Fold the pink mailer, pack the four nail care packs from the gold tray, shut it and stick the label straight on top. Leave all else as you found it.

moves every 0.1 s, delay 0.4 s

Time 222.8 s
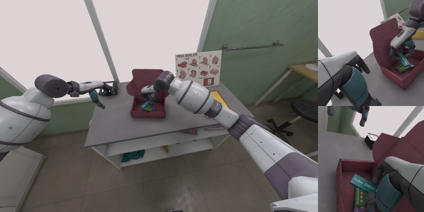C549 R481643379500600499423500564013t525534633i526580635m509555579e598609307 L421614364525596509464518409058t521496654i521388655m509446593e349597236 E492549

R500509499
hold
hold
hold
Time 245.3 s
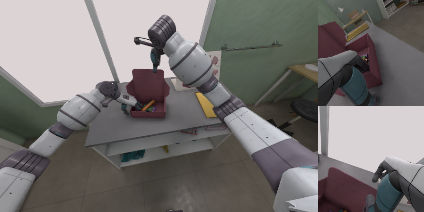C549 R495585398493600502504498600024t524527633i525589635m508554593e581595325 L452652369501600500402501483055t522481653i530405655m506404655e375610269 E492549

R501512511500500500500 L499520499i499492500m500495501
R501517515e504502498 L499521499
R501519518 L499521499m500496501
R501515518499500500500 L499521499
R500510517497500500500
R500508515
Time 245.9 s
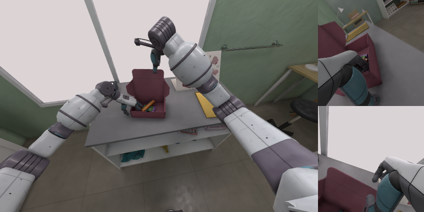C549 R495587400493600502504498600024t524527633i525589635m508554593e581595324 L451652369501600501402501483057t522481653i530404654m506403654e375610269 E492549

R500510512498500500500 Lm500497502
R500515507
R500517503 Li500493502m500498502
R500519502502500500500
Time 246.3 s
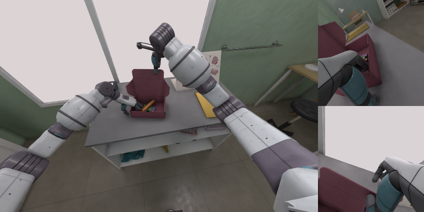C549 R496592406493600500504500600024t524527633i525589635m508554593e581595324 L451653369502600501402502483057t522481653i530404654m506402654e375610268 E492549

R500516501504500500500
R499511500509500500500 Lm500498502
R499507500514501500500t501500501
R500506499517501500500 Li500492501
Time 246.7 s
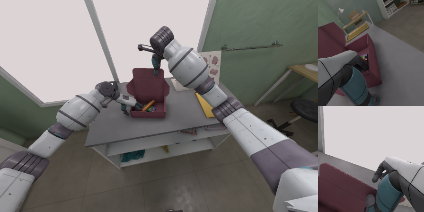C549 R496597408493600498504502600024t524527633i525589635m508554593e580597324 L451653369502600501402502483057t522481653i530404654m506402654e375610268 E492549

R500505500518500499500e519513485
R500505502519500499500m500499502e518512486 Lm500499501
R499506503519500500500e516513485 Le500499502
R499507504519500500500t499501500
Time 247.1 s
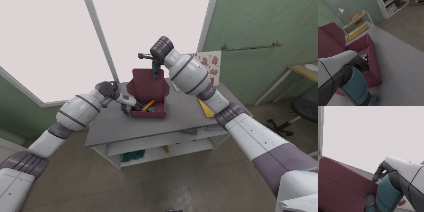C549 R496601408493599511504489599025t524527633i525589635m508555592e584602320 L451652369502600501402502483057t522481653i530404655m506402655e375610269 E492549

R500506506520501500500t499502500
R500507507520501499500m500498502
R500507508520501499500 Li500491500
R500508510520500500500m500497501e508513484
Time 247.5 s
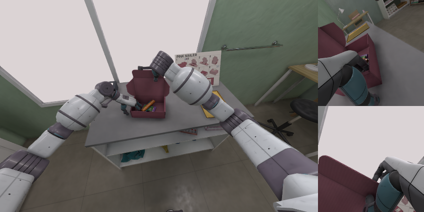C549 R496600408494593537503463593026t525526634i525589635m508556593e591606314 L451652369502600501402502483057t522481653i530404655m506403655e374609269 E492549

R500509511520500500500t499503500e507513485 Lm500500501
R501510512520501500500e503514485 Li500491501
R501511513520501500500
R501512514520500500500
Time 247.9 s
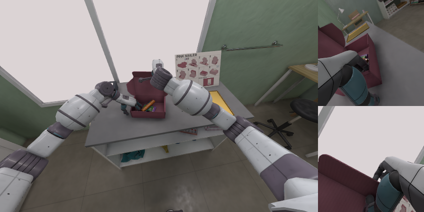C549 R496600410495579561503439579026t524526634i525589635m508555593e595612307 L451652369502600501402502483057t522481653i530404655m506402655e374609269 E492549

R500514514519500500500
R500517517517500499500t500502499
R500521520515500499500 Lm501501502
R500523521514500500500m501499501e490507498
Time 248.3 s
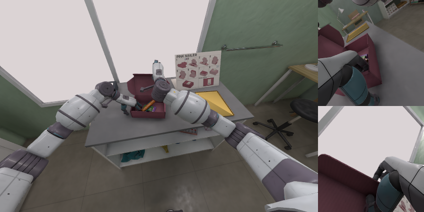C549 R496601414496557582503418557024t524527634i525589635m508554593e597619300 L451652369502600501402502483057t522481653i530404654m506402654e374609269 E492549

R500522520512500500500t500498501e490504501
R500519516509500500500 Li500490502
Rt500498500
R499504498t500499499m500498498 Lm500501501
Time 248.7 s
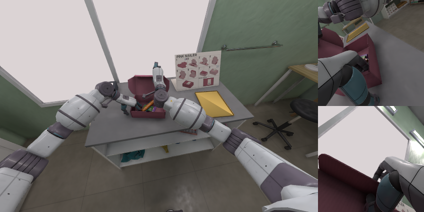C549 R496606421496537593501407537021t524530632i525589635m508554594e593623298 L451652369502600501402502483057t522481653i530404654m506403654e374609269 E492549

R499492487501500500500t500499498m500499498 Lm500501501
R499484478499501500500t500499499
R500481473496501501500m500500499e511500493
R499482471493500501500e513498495 Li500489500
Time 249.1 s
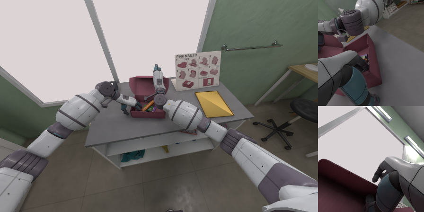C549 R496610424496529596501404529023t524528634i525589635m509554595e592623298 L451652369502600501402502483057t522481653i530404655m506403655e374609269 E492549

R499483473490500500500m499500500e511498497
R499484477487500500500e506497500 Lm500502500
R499484481485500501500e503494505
R499487487487500501500t500501500
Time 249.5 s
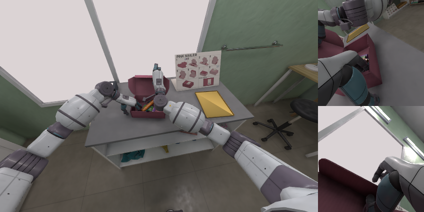C549 R496603414496532595501405532024t524527633i525589635m509554593e595624295 L451652369502600501402502483057t522481653i530404655m506403655e374609269 E492549

R499490492490500500500t500503499 Li500488501
R499496497t500502499
hold
hold
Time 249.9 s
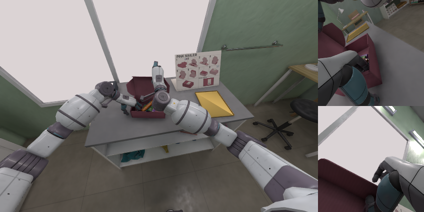C549 R496596402496548587502413549026t524525634i525589635m508554593e599622295 L451652369502600501402502483057t522481653i530404654m506403654e374609269 E492549

Li499488501
hold
hold
R499504503
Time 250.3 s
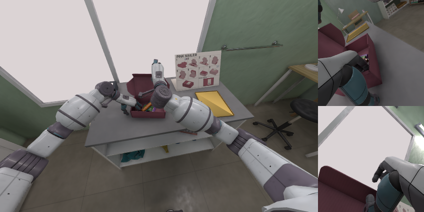C549 R495593399496556583502417556023t524528633i525589635m508554593e598621297 L451652369502600501402502483057t522481653i530404654m506403654e374609269 E492549

R499504503499500500500 Lm500503501
R500504503 Li500488501
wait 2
R501503503
R508502503498498501500 L499518499i500487501
R518501502495495502500 L500513499
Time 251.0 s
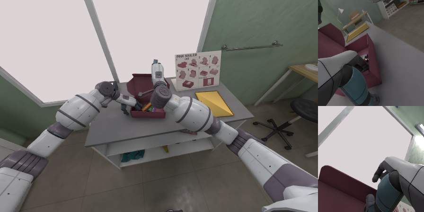C549 R495593399496556583502417556023t524528633i525589635m508554593e598621297 L451652369502600501401502483057t522481653i530404654m506403654e374609269 E492549

R533499501491492503500e545479491 L501505499m500504501
R543498500489490503500e557468489 L502496499
R540497500487490503500e554463491 L502484499i500496500
R531497500485491502500e543462496 L502472499i500508500m500500499
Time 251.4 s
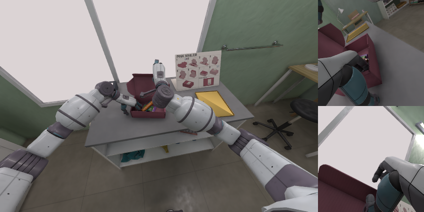C549 R498593399494557582502418558023t524528633i525589635m508554593e600621296 L451652369502600501401502483058t522481653i530403655m506402655e375609269 E492549

R520497503484492500500e530463504 L499464500i500511499m500498499
R512500505483493498500e519465510 L496463500499498500500i500510499
R510502507482494497500 L488466500499494500500m500498500
R510502508482494497500 L480473500498491499500i500502500
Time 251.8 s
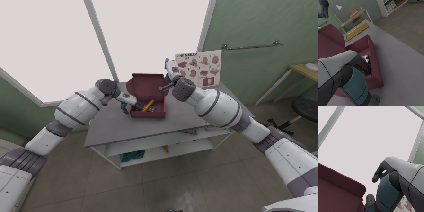C549 R513593398481570569497429571023t524528633i525589635m508554593e621609291 L452647367498600500402498483061t522481653i530392655m506406655e373607269 E492549

R509501507483493497500 L473481499497487498500
R509500507483493497500 L467486498497484497500
R509501507482493497500 L466489498498484497500
R509502507483494497500 L468490499498485498500
